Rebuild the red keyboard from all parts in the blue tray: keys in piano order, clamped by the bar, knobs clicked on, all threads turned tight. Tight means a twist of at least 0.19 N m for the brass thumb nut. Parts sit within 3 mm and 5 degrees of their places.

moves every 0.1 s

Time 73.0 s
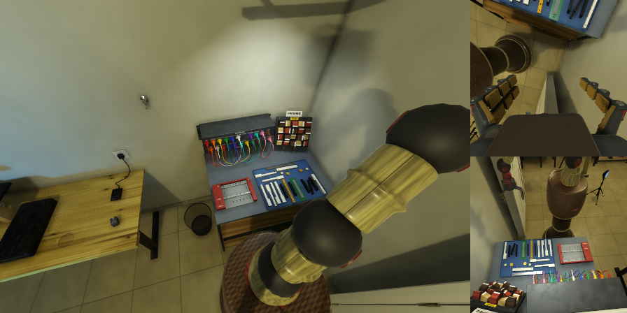C549 R640693341500600500583500556132e581547301

R499498499
R496498501
R490497504
R479494510500501500500
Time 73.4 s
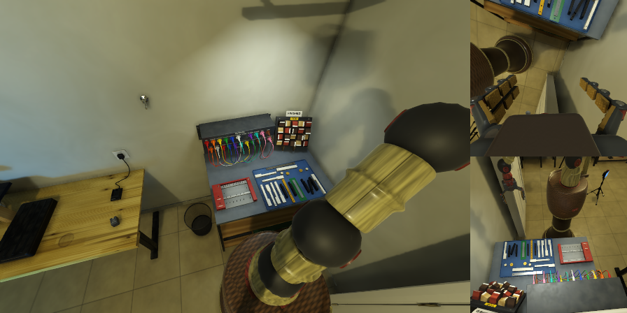C549 R638693342500600500583500556132e580546302

R467491517500503500500
R454489524500505500500
R444487529500506500500
R440486532500506500500
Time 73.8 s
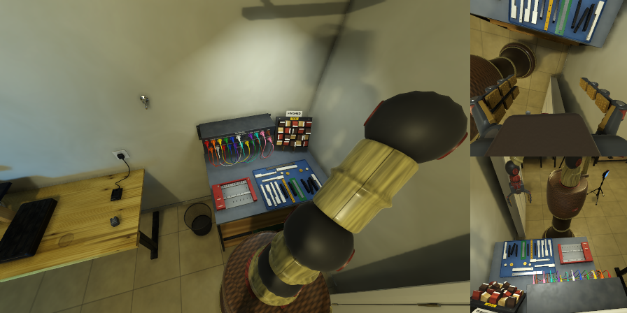C549 R619689352501600499587499550132e570543303

R439485533501506501500
R439486533501506501500
R439485532501506502500
R439486532500506502500
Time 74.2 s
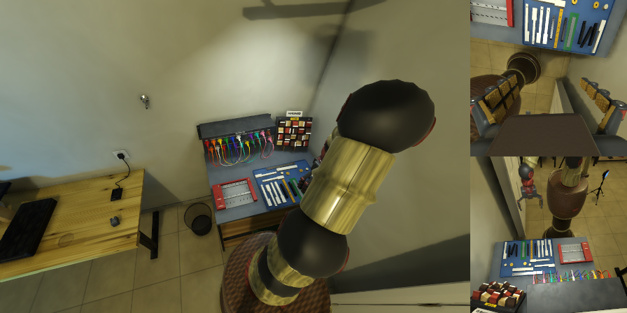C549 R596684366501600499591499542132e558539304

R439485532501506502500
R438485533501506501500
R438485532501507501500
R440485532501506502500
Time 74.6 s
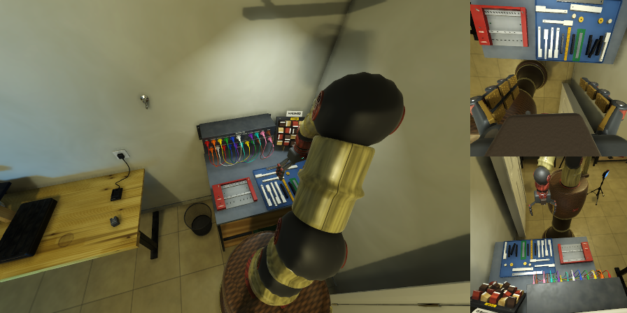C549 R572678379502600500594498533132e548537306

R442486531501506502500
R449488527500505502500
R457490523500504501500
R469491516
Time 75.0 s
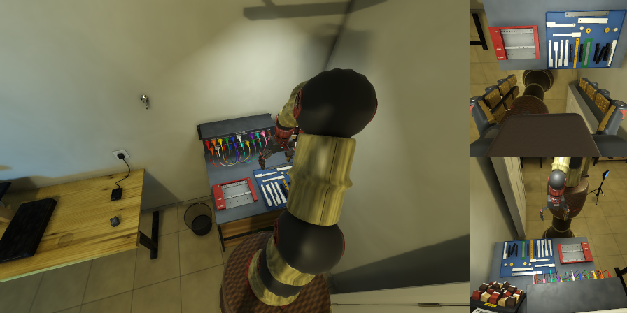C549 R553674389501600499596499527132e542538309

R480493510501501501500
R490496503
R496498500
hold
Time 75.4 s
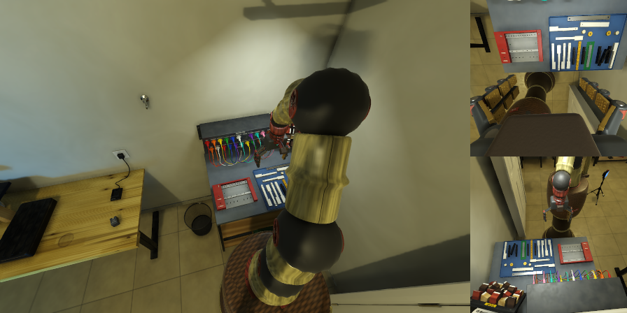C549 R549673391501600500596499527132e540538310

hold
hold
R499498499
R499497498
hold
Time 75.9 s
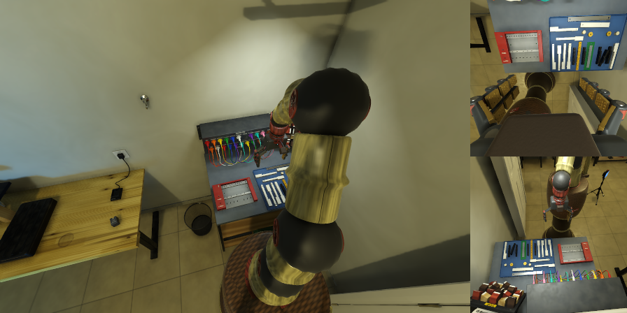C549 R549673391500600500596500527132e540538310

R500497497
hold
hold
hold
B499498500
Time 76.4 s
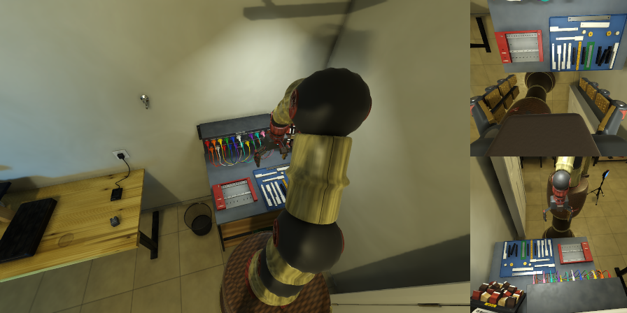C549 R549673391500600500596500527132e540538310

B497492500
B494483500
B491473500
B488465500
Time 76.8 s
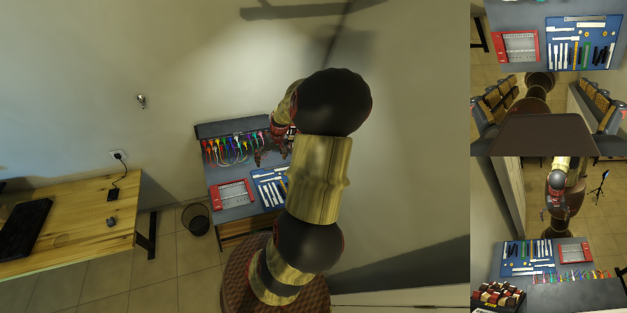C549 R550673391501600500596499527132e540537310

B486458500
B484454500
B483452500
B483452500
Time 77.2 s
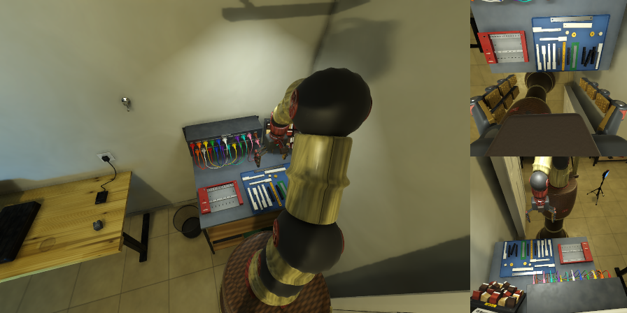C549 R549673391500600500596500527132e537538309

B484454500
B486457500
B488463500
B490471499
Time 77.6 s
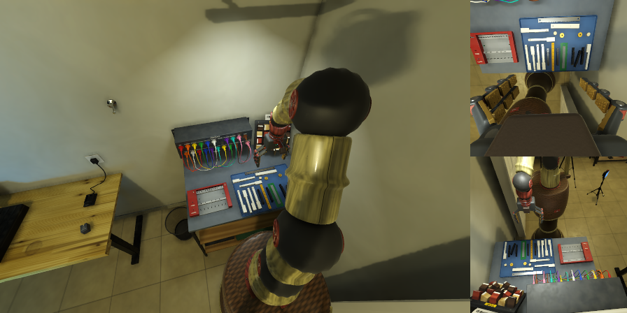C549 R548673391500600500596500527132e538538310

B493480499
B496489500
hold
hold
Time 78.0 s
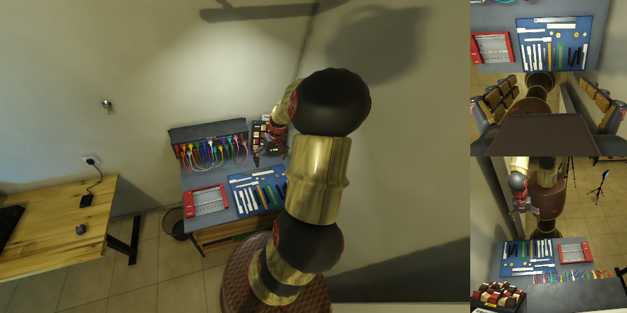C549 R547673391500600500596500527132e538538309

hold
hold
hold
hold
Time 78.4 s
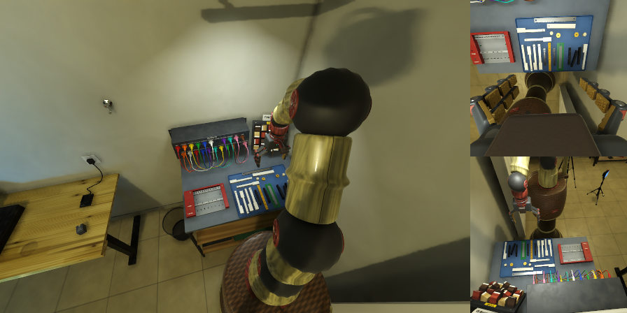C549 R549673391500600500596500527132e540538310

hold
hold
R499498498
R500501498
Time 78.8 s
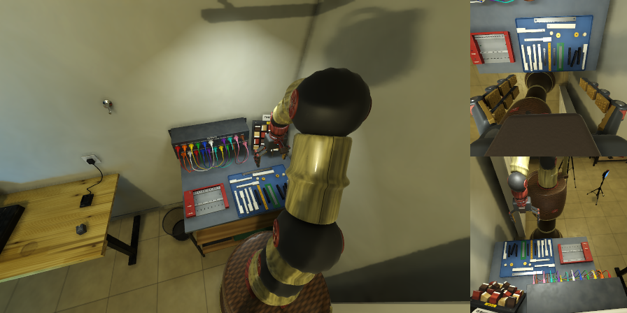C549 R549673391500600500596500527132e540538310

R500506498e500509503
R500514498e500517502
R500520498e500524502
R500525499e500525504
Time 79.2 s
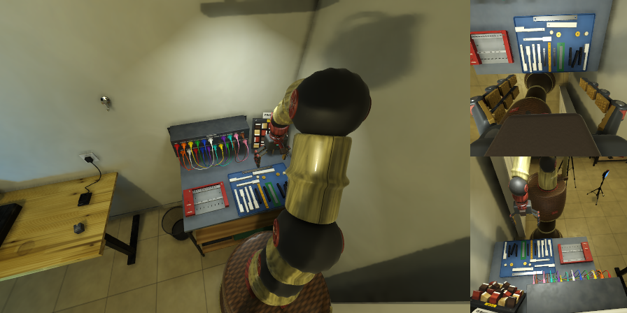C549 R549674391500600500596500527132e540537310

R499526499e500525506
R499524498e500524505
R500519499e500522501
R500520498e500523502
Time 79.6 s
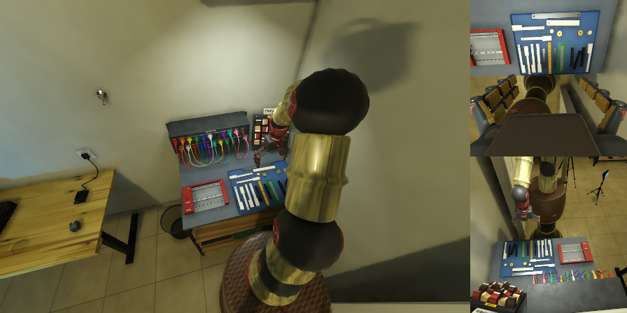C549 R549675391500600500596500527132e540537311

R500519498e500523502
R499519498e500523502
R500519499e500523502
R500521499e500523503
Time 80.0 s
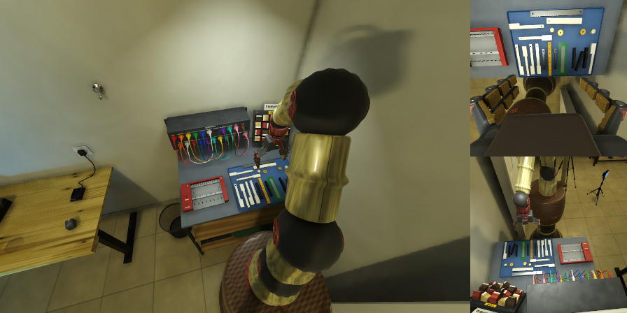C549 R549675391500600500596500527132e540537311

R500520499e500523503
R499519498e500522502
R499517498e499521501
R500513498e499520499
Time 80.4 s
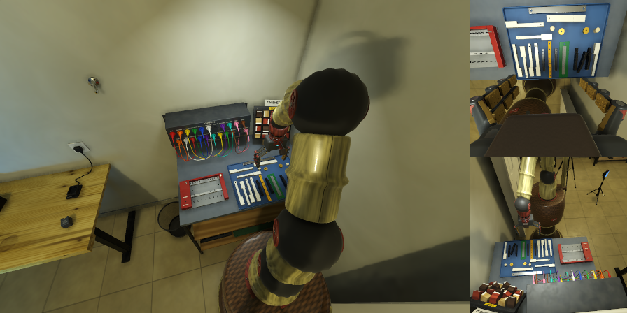C549 R549675391500600500596500527132e540537311

R500507499e500514499
hold
hold
hold
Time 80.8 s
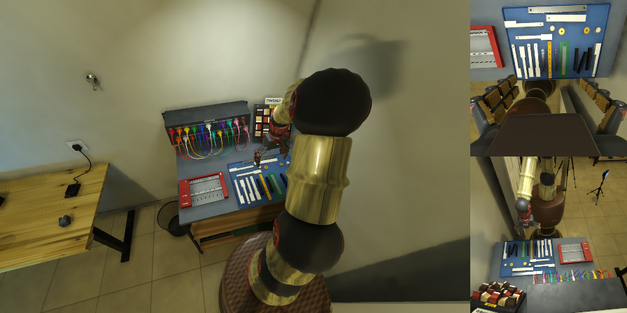C549 R549673391500600500596500527132e540538310

hold
hold
R502503499500500500460
R505509499500500500460
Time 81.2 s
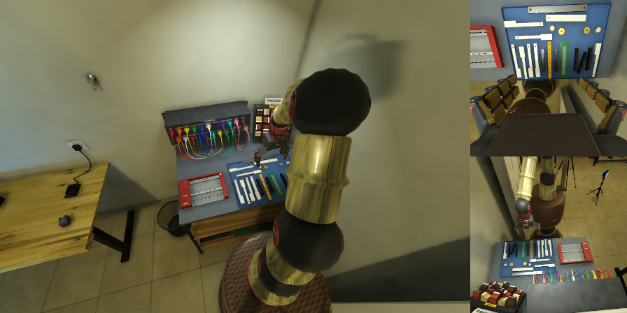C549 R549674392500600500596500527132e540538310

R510520501500500500460
R515529503
R520540505500501500460
R523548505500501500460
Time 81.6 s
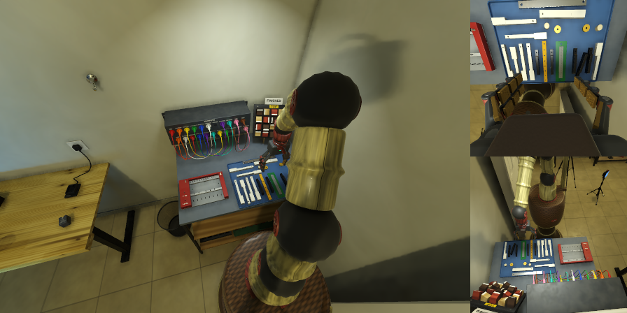C549 R554685393500600499596500526113e543543319

R525554505501500500460
R525555505501500499460
R522552504501500499460
R518547503501500499460
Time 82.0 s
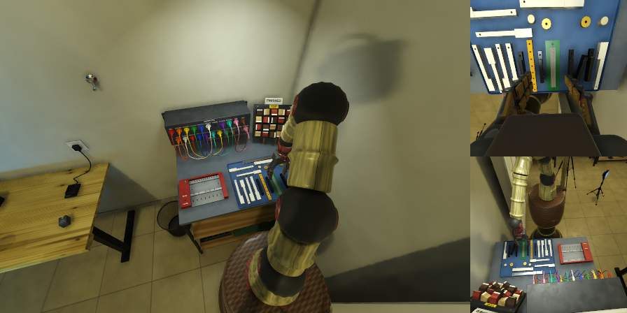C549 R565709396500600499597500526071e549555333

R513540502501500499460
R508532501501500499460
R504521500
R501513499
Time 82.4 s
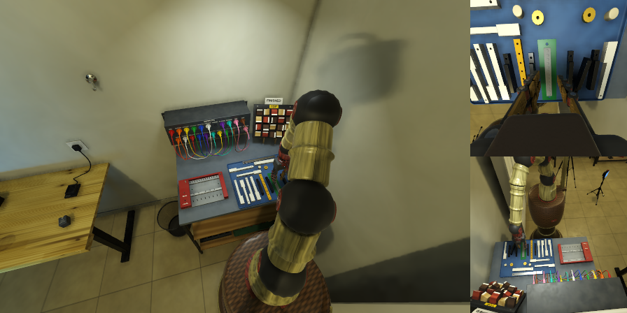C549 R568722396500600499597500526035e553564341

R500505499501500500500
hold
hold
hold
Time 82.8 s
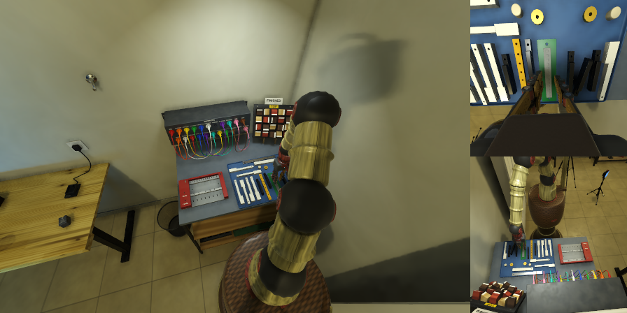C549 R568723396500600500597500526027e553565342

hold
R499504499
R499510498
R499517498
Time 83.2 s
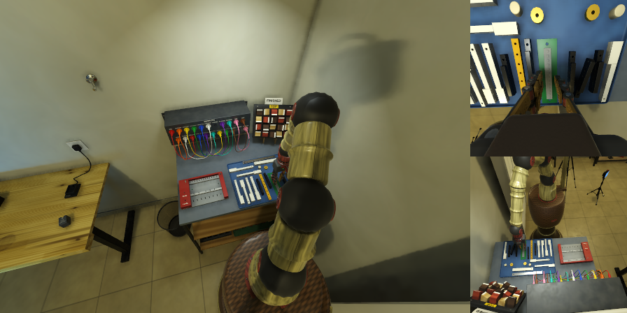C549 R567726396500600500597500526027e554566343

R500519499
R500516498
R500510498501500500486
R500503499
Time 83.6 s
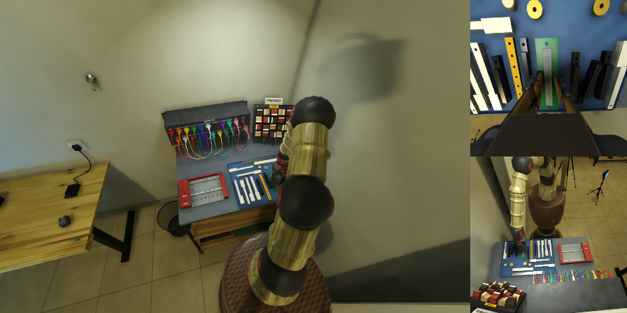C549 R567732396500600500597500526027e555571346

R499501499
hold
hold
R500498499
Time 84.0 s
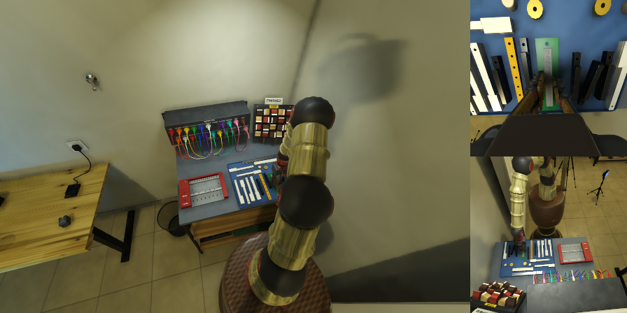C549 R567733396500600500597500526017e555571347

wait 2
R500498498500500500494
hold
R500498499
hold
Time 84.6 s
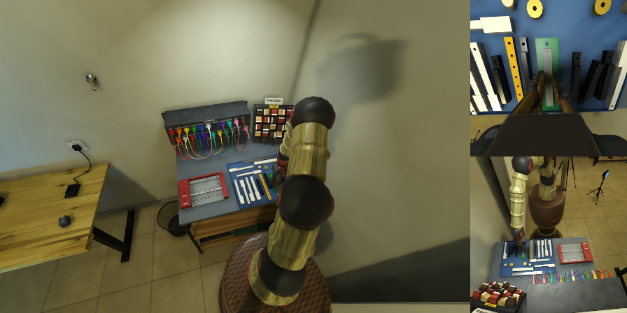C549 R567733396500600500597500526017e555571347

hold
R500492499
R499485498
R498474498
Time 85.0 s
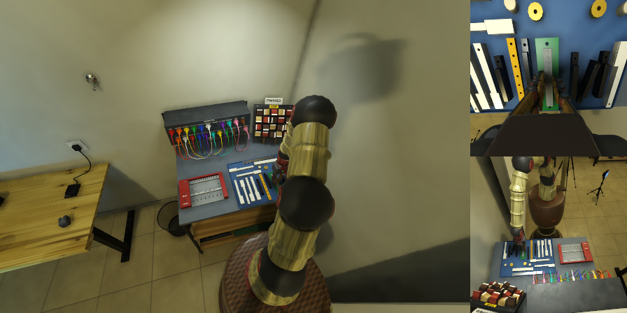C549 R567729396500600500597500526017e554569345

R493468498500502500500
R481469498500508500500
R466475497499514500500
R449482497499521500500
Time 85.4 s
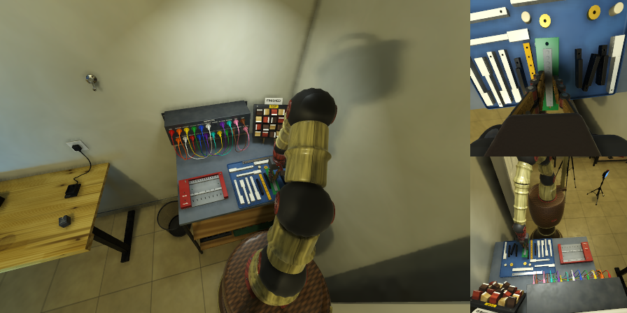C549 R558719396501600500599499513017e549562340

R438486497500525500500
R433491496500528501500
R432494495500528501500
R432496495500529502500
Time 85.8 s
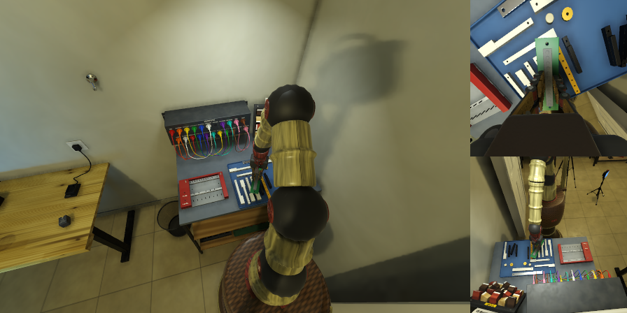C549 R532716395502600500597498475017e535558337

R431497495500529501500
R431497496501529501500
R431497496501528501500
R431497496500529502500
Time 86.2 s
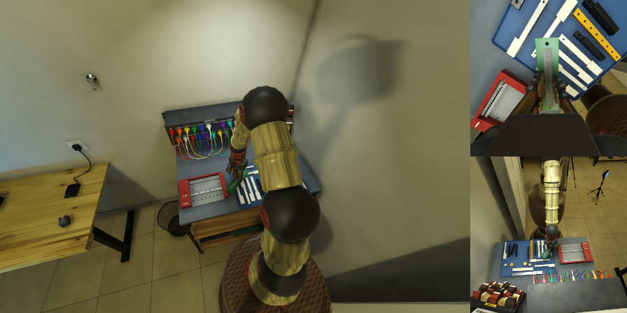C549 R505715393502600501580499440017e521558336

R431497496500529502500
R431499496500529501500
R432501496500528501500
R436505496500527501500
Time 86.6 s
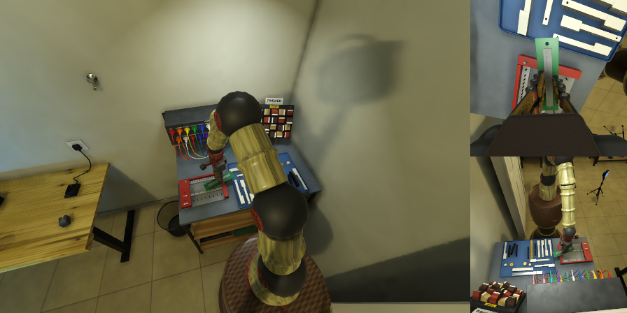C549 R478715392502600500550499414017e506561335

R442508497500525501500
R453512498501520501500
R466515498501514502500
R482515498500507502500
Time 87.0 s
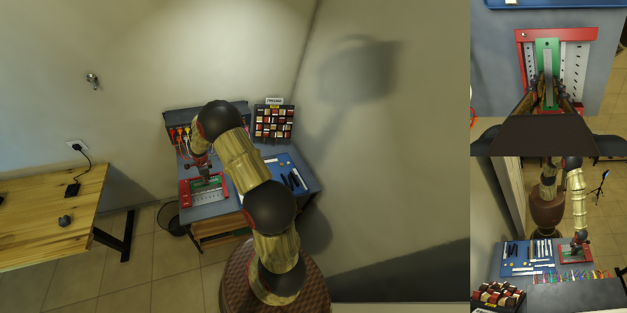C549 R461721391501600500527500404017e495567336

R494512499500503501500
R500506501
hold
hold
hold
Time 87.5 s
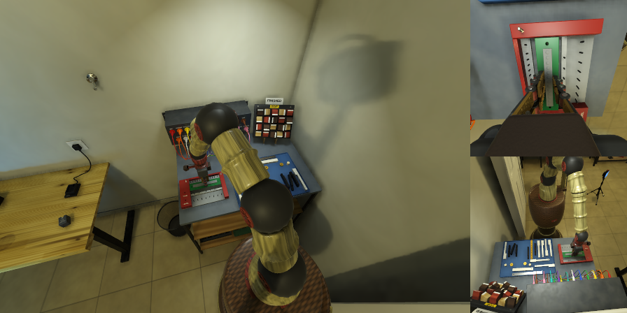C549 R460723391501600500526500403017e493570337

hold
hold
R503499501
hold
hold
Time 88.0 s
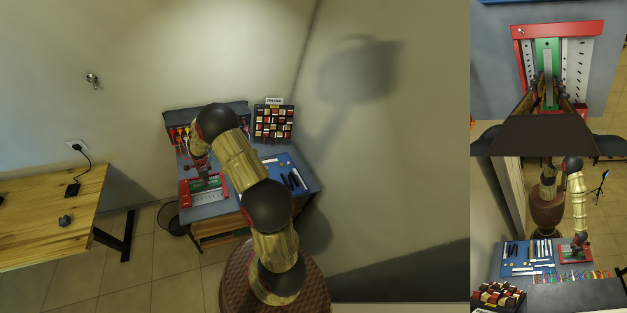C549 R460724391501600500526500403017e493570337

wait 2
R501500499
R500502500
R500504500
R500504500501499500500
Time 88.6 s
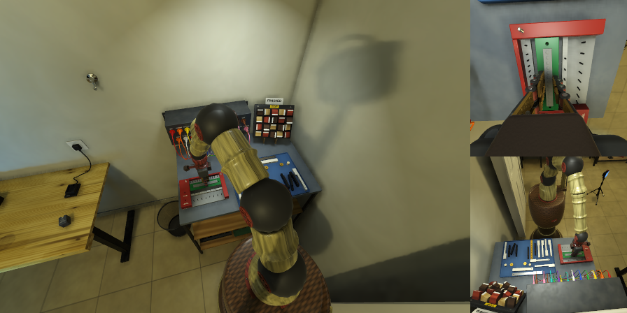C549 R460725391501600500526500403017e493571338

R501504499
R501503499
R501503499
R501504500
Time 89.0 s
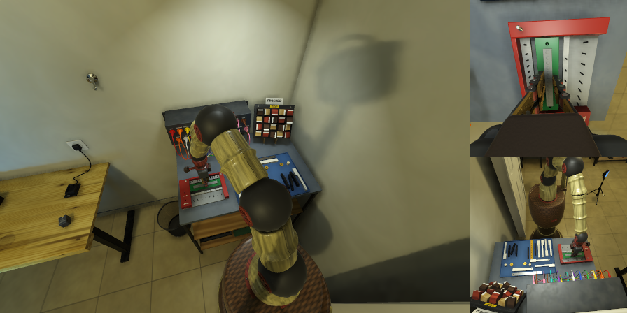C549 R460727391501600501527501404017e492572338

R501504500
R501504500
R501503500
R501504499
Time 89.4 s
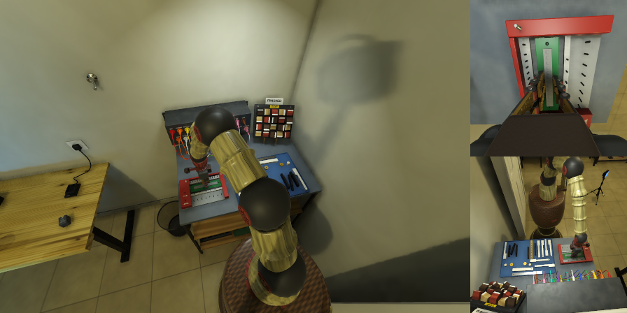C549 R460729391501600501527501404017e492573339

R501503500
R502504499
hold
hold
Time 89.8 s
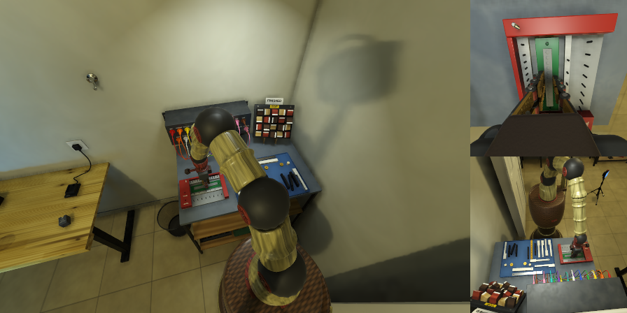C549 R460731391501600501527501404017e492575340

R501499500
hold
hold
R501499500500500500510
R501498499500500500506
